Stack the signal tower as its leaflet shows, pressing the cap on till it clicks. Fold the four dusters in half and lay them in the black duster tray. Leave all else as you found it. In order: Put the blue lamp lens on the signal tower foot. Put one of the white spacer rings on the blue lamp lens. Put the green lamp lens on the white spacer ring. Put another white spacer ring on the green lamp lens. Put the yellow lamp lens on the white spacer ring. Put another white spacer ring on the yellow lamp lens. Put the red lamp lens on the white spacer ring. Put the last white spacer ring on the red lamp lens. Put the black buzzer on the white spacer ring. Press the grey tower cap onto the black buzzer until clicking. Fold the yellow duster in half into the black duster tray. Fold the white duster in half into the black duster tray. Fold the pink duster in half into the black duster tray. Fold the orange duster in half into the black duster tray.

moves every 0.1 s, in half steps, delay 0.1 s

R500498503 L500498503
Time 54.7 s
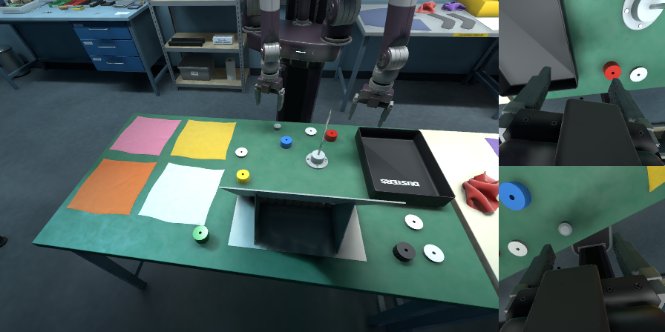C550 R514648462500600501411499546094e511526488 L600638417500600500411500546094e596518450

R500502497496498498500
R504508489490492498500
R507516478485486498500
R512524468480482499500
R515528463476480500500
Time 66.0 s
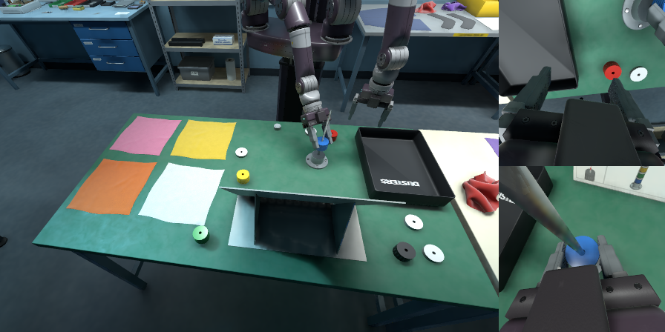C550 R562654401527571435407500462049e531557479 L601638417500600500411500546094e596518450

R500538503
R498526504
hold
R498502501
R498498501
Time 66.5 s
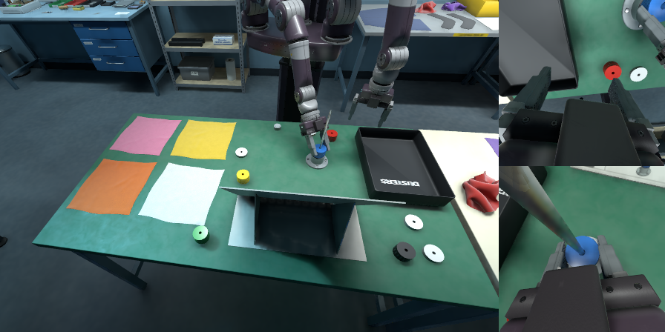C550 R562663401527571435407500462049e531565478 L601638417500600500411500546094e596518450

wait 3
R500498503
R500500503500500500540
R500500503500500500540
R498500501500500500534
hold
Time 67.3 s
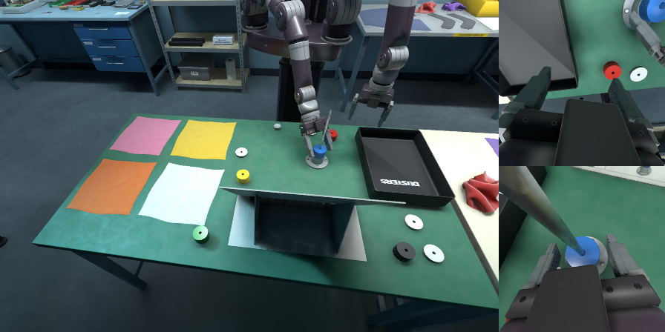C550 R562663401527571435407500462089e531566478 L601638417500600500411500546094e596518450

hold
hold
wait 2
R489496520
R479494540
R472492556
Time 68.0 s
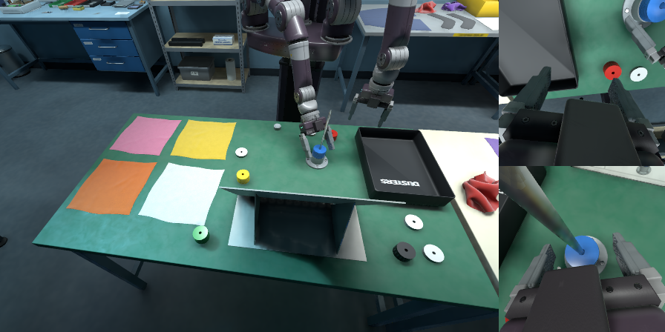C550 R561663403527571435407500462094e531565478 L601638417500600501411500546094e596518450

R468494567
R475496572500498500500
R487500573500496500500
R496502575500492500500
R502504575500490500500e511486509 Le500502500
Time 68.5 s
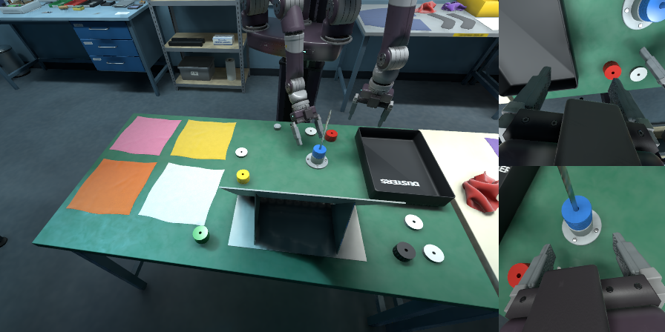C550 R555662420528571435408500461094e530556481 L600638417500600501411500546094e596518450

R506506577500488500500
R512508580500488500500
R518512582500488500500
R523512578500490500500
R521510564500492500500
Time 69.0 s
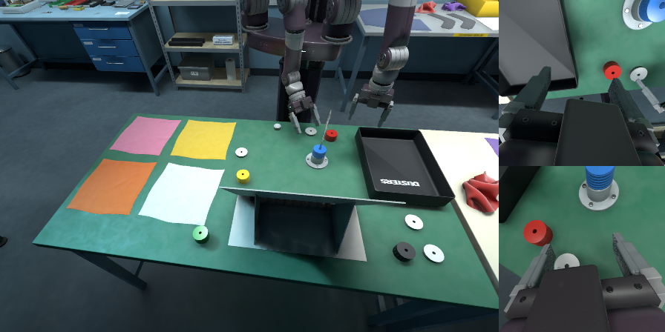C550 R557664441534571438412500452094e534554485 L600638417500600501411500546094e596519450

R517508544500494500500
R510504523500496500500
hold
hold
hold
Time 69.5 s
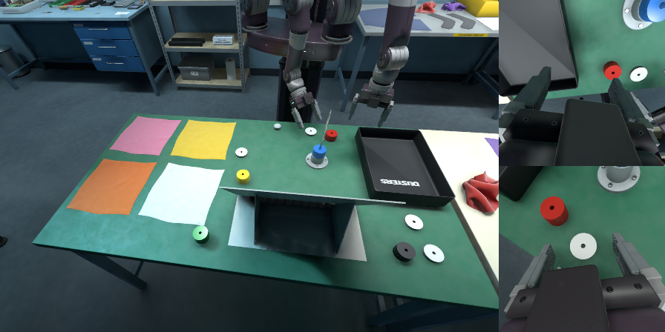C550 R561666450536571440415500448094e538556488 L601638417500600500411500546094e596519450

R502508499
R505518493499500498500
R509528486
R512532484
R511526488
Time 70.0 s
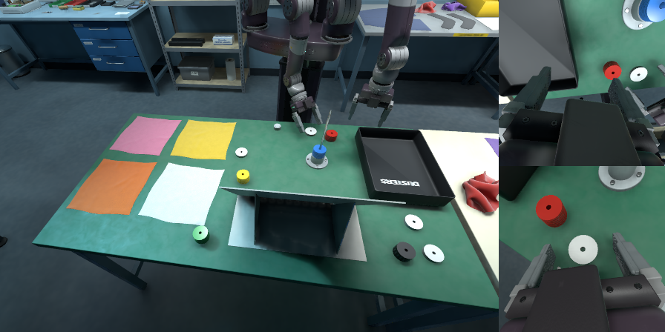C550 R563671448537571439415500448094e539560488 L601638417500600500411500546094e596519450

R505518493
R503508497
hold
hold
R498498501500500500460
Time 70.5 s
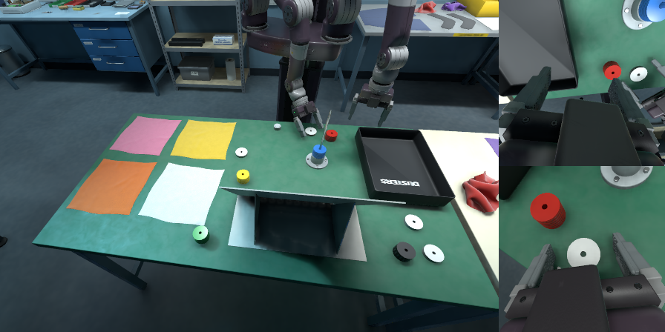C550 R564675446537571439415500448094e539565487 L600638418500600500411500546094e595519450

R498498501500500500460
R498498501500500500460
R500498503500500500460
R500498503500500500490
R500498503499500498490
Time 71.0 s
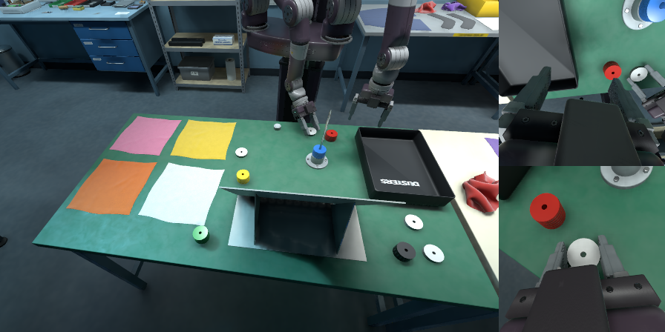C550 R564675446537571440415500448050e539565487 L601638417500600500411500546094e596519450

R498498501499500498490
hold
hold
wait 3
R500478503
R500456503
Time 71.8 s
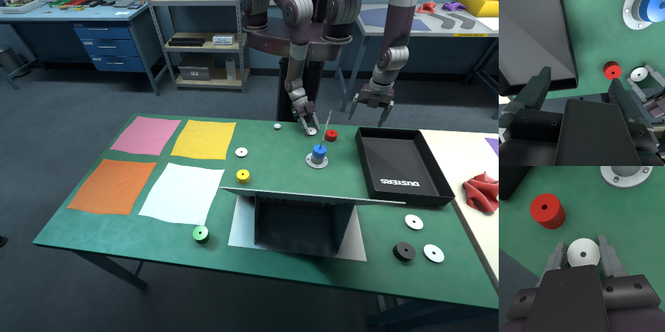C550 R564675446537570440415501448050e539565487 L601638417500600500411500546094e596519450

R498438501
R498424501
R499414498500502500500
R499410493500504500500
R498406486
